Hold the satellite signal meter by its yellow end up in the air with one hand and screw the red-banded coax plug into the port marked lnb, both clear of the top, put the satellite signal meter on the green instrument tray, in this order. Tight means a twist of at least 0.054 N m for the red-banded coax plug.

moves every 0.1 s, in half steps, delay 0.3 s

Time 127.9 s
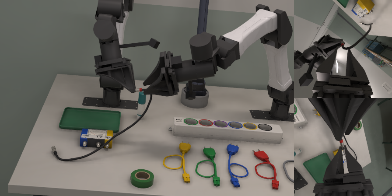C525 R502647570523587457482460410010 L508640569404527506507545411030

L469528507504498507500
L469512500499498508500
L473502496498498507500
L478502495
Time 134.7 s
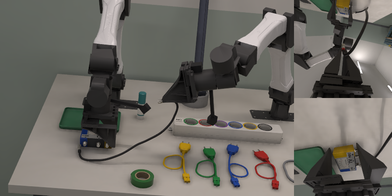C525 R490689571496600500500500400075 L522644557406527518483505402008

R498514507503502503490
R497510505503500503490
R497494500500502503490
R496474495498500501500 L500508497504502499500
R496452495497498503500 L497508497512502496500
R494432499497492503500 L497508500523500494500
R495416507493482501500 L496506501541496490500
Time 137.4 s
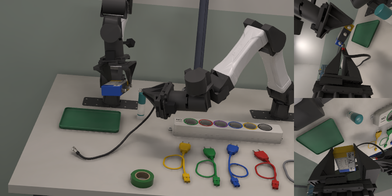C525 R493658607512597479597484481060 L508649584406516531521597515008

hold
hold
hold
hold
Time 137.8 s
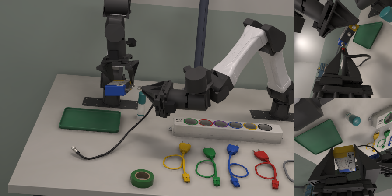C525 R493658607512597479597484481060 L507648584406515530521596518008

hold
hold
hold
hold
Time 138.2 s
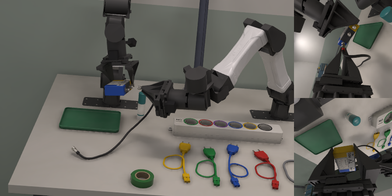C525 R493658607512597479597484481060 L507647584406515530521596518008

hold
hold
L499472506497498505500
L497474505497494505500
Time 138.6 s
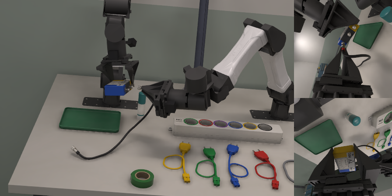C525 R493658607512597479597484481060 L507647584406515530521596518008

L491474502495490504500
L487476500494488502500
L482480500494486502500
L477486498494486502500
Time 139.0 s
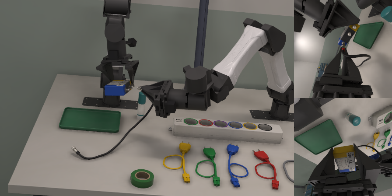C525 R493658607512597479597484481060 L507648583405515528521596518008

L473492496496488501500
L471498493497490503500
L474498493
hold
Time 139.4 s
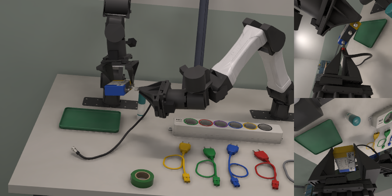C525 R493658607512597479597484481060 L504648583404516523521596518008

L482498494
hold
hold
hold
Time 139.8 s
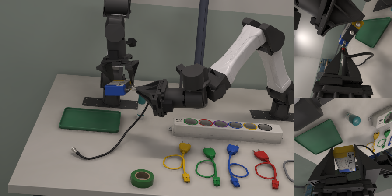C525 R493658607512597479597484481060 L503648582404516521520596518008

hold
R505492491495500497500 L497502503502502499500
R509494495498500494500 L504500507505504496500
R513494497498498491500 L506502511506506495500
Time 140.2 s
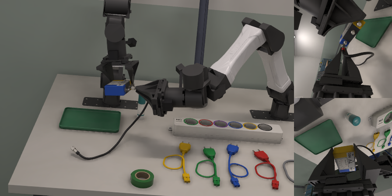C525 R493658607512597479597484481060 L502648582403516520520596518008

R515494496 L507504512508506494500
R513494497498498491500
hold
hold
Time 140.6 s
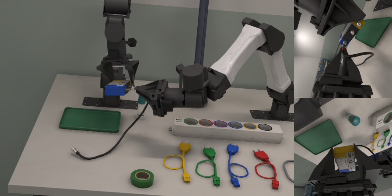C525 R494658607513597479597482481060 L503648582404517521521596519008

hold
hold
hold
L502496509
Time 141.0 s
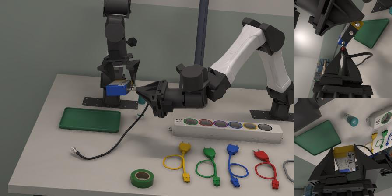C525 R494658607515597479596481481060 L503649583404518522523595520008

hold
R507496496
R512494496498498494500
R516494497498498491500
R516492497
R515494496498498491500 L502496506503504497500
R513494497 L503500503503502497500
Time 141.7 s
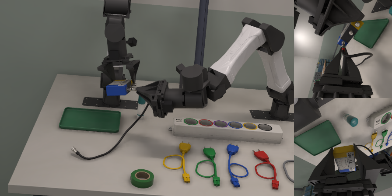C525 R495658607515597479596481481060 L503649583404518522523595520008

R513494497 L500502500502498496500
R513494497498500491500 L497494497498498501500
R515494496 L496486495494498505500
R516494497497498490500 L498482501494502508500
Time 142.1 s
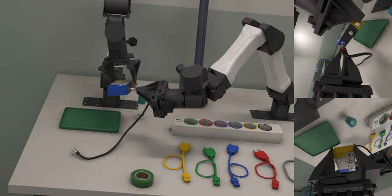C525 R496657608517596479596479482060 L503649583404518522523595520008

R517492496498498488500 L502480509495506509500
R520492496 L504488512499508506500
R520492496498496488500 L506496513503508500500
R517492496498496488500 L502494506501504502500
L497488500497500505500
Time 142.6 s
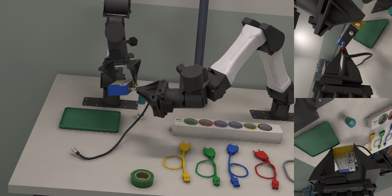C525 R496657608519596479596477481060 L503648583404518523522595520008

hold
L493484501
R514494499 L493482501494500508500
hold
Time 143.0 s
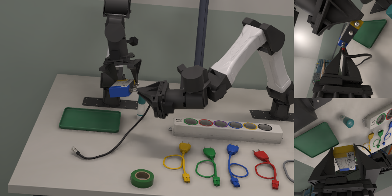C525 R497657607520596479595476481060 L504649583405519523524595521008

hold
hold
hold
R513496503499494493500 L494482505
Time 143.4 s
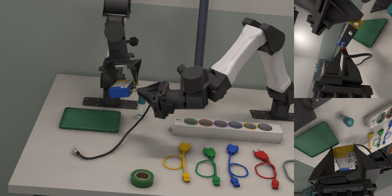C525 R497657607519596478595476480060 L504649582404519523523595520008

R501498502500496500500 L495486507498502504500
R491502502499496508500 L496490508501502502500
R488502502
R488502502499498508500
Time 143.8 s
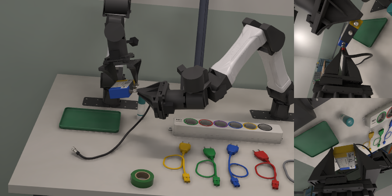C525 R497657607519596478595476480060 L504650582404519522524595520008

R490502503
hold
hold
R498496501
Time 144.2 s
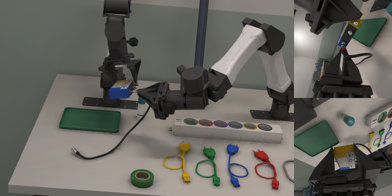C525 R496657607518596478596478481060 L504650582404520522524595521008

R504492499500504503500
R506490498501506504500
R509488498501508504500
R510488497501508504500
R507488496501508504500 L496486508
R504490499501504504500
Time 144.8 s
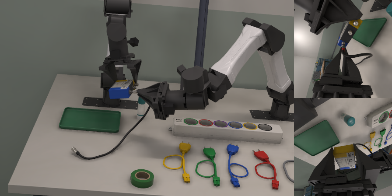C525 R497657607516596478596480480060 L504650582405520522525595521008

R503490497
hold
hold
hold
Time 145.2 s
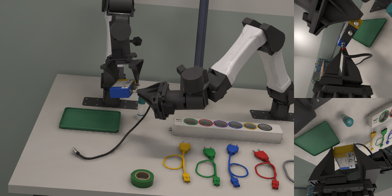C525 R497656607514597479595482477060 L504650583405520522525595521008

L495476504481504508500
L494466502459506513500
L493462501421512523500
L491462502389518531500
L494468505363524537500
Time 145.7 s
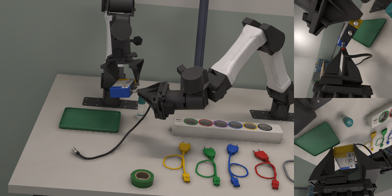C525 R498656607513597479595482476060 L504650583405520523524595518008

L496474508347526540500
L496474508335526542500
L495474507329528547500
L495474504326528546500
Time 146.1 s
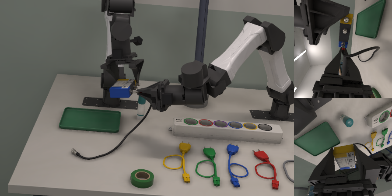C525 R497656607513597479595482476060 L504649583404519523511594469008

L495474504325528548500
L495474504325528548500
L494474502325528548500
L496472501325528548500
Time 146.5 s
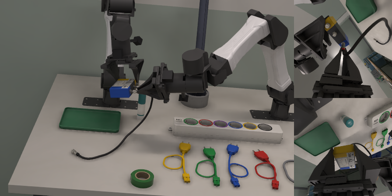C525 R497656608513597480596482477060 L504649584404518522489550414008

L494472499325528548500
L496470498325528548500
L496474498326530549500
L495494497328532545500
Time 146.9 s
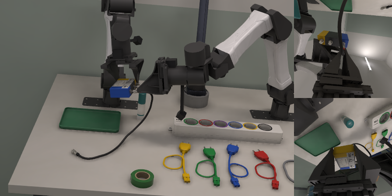C525 R497656608513597480596483477060 L504649585404517523474477406008

L493512498334532543500
L498514494350530537500
L502514493370524534500
L501512492405518526500
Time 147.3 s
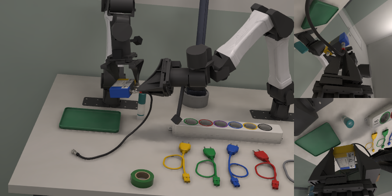C525 R497656608512597480596483476060 L504650585405517525473417451008

hold
hold
hold
hold
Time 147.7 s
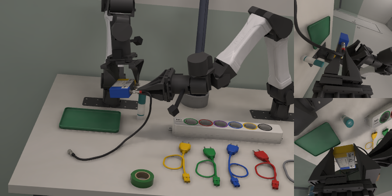C525 R497656607512597480595483476060 L504651584405517525482402500008

hold
hold
hold
L500508500494502502520
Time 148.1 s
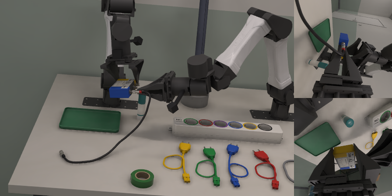C525 R497656607512597480595483476060 L504651584405518525483402506008

hold
hold
hold
L496510498512498496500
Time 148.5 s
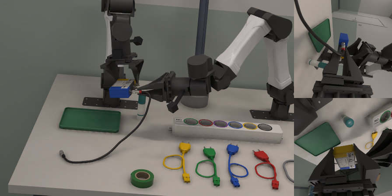C525 R497656607512597480595483476060 L504651584405517525484402508028

L482510494543490486500
L476510489579482474500
L480508482619474465500
L489510486646470458500
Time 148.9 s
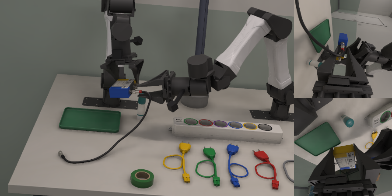C525 R497656607512597480595483476060 L504651585405517525483402505028

L498522494665468453500
L502522499675466452500
L502520506681466453500
L503516510684466453500
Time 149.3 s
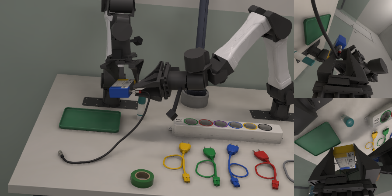C525 R497656607512597480595483476060 L502650582404518523473416453028

L503510513684466453500
L503508513687466454500
L503504510687466454500
L502500509685468455500
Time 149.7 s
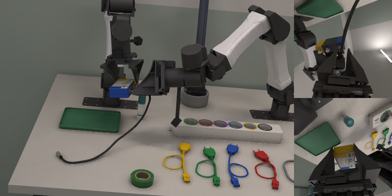C525 R497656607512597480595483476060 L502651582404518522474480406028

L501494507684470456500
L501494507684470456500
L503500510687470454500
L502500509678470456500
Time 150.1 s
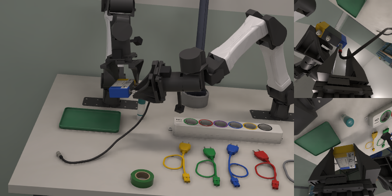C525 R497656607512597480595483476060 L502651582404517522492558419028

L501496504659472461500
L501498504627478469500
L500500503590486478500
L500502500
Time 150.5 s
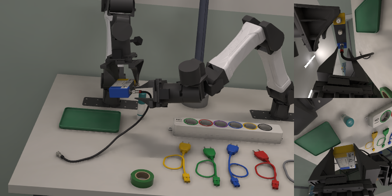C525 R497656607512597480595483476060 L502651583404519522515597484028

hold
hold
hold
hold
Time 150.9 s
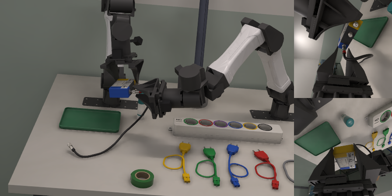C525 R497656607512597480595483476060 L502650583405519522524595519028

hold
hold
hold
hold
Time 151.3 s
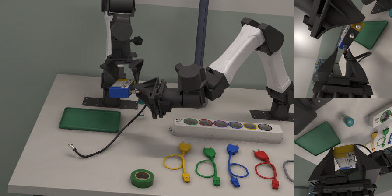C525 R497656607512597479595483476060 L502649583405519523524595522028

hold
hold
hold
hold
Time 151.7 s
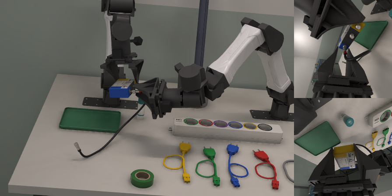C525 R497656607512597479595483476060 L502649583405519523524595522028

hold
hold
hold
hold
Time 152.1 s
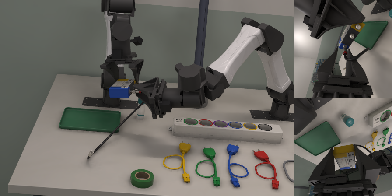C525 R497656607512597479595483476060 L502649583405519523524595522028

hold
hold
hold
hold
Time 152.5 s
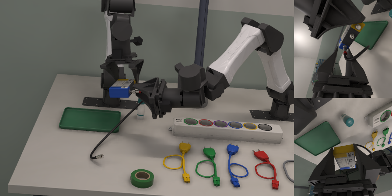C525 R497656607512597479595483476060 L502649583405519523524595522028

hold
hold
hold
hold
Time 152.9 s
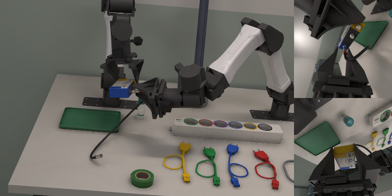C525 R497656607512597479595483476060 L502649583405519523524595522028

hold
hold
hold
hold
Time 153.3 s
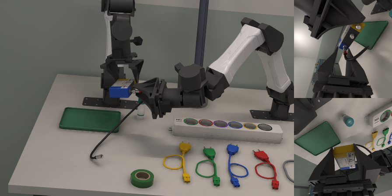C525 R497656607512597479595483476060 L502649583405519523524595522028

hold
hold
hold
hold
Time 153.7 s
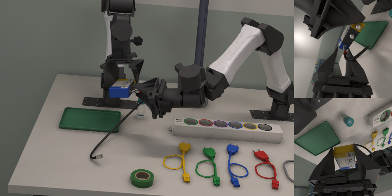C525 R497656607512597479595483476060 L502649583405519523524595522028

hold
hold
hold
hold
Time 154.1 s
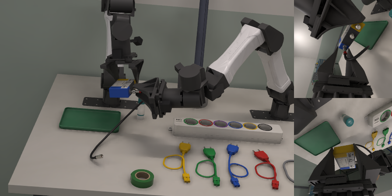C525 R497656607512597479595483476060 L502649583405519523524595522028

L495524507
L491532515503500500472
L491534515
hold
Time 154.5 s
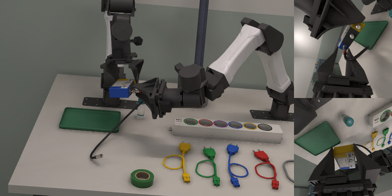C525 R497656607512597479595483476060 L502649583404519523524595522028

hold
R503494495 L492516506496500501500
L492490506466506509500
L494464505431512520500
